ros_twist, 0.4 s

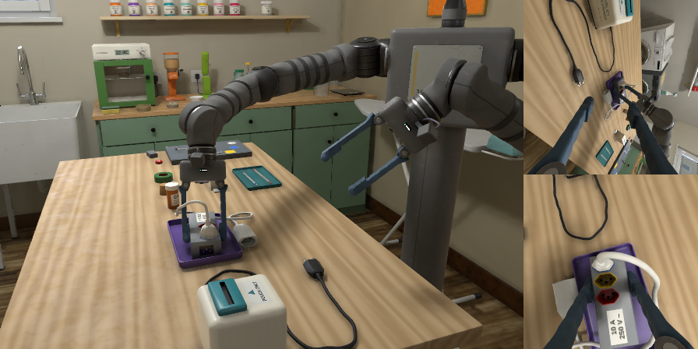R 743 -379 33, 33 22 -92, 64 -76 6, 61. L 677 -96 203, 29 -71 -65, 15 -63 76, 68. Camera 1416 136 465, -83 -45 -33, -48 88 -1

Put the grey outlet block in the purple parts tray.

right_twist: {linear: {x: -0.001, y: 0.001, z: -0.001}, angular: {x: 0.00, y: 0.01, z: -0.01}}
right_gripper: {position: 0.078}
left_twist: {linear: {x: 0.000, y: 0.000, z: 0.000}, angular: {x: 0.00, y: 0.00, z: 0.00}}
left_gripper: {position: 0.068}
